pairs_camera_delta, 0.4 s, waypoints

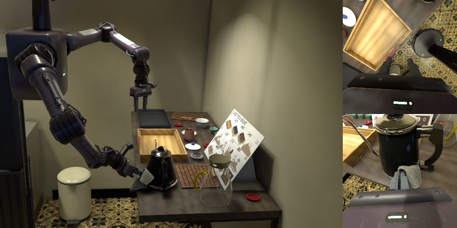R -128 268 1485, 67 45 58, 51 29 -81, 4. L -162 -27 1743, -6 95 31, -71 18 -68, 46. Base. Camera 1640, 6 -95 -31

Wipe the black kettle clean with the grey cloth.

R: position x=-6 y=+41 z=+1 rotation rx=+0.1 ry=-2.7 rz=-0.7 grip=+1 | L: position x=+0 y=+0 z=+0 rotation rx=+0.0 ry=-0.1 rz=+0.2 | base forward=+1 left=+0 turn_left=+0.0
